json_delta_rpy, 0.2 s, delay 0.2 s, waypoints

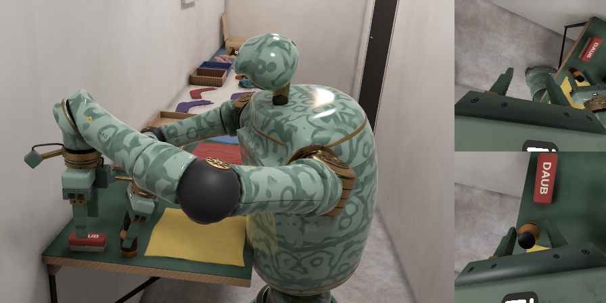R 476 -26 54, 35 4 -94, 10 -100 0, 59. L 550 177 218, -1 -1 -100, -22 -98 1, 67. Base. Camera 494 976 674, -24 -90 -36, -97 23 6

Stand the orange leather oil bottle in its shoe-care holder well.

{"right": {"position": {"x": -0.9, "y": 0.1, "z": -0.3}, "rotation": {"roll": -0.1, "pitch": 0.3, "yaw": 0.0}, "grip": 0.48}, "left": {"position": {"x": 0.5, "y": -0.1, "z": -0.9}, "rotation": {"roll": 0.0, "pitch": -0.2, "yaw": 0.7}}}
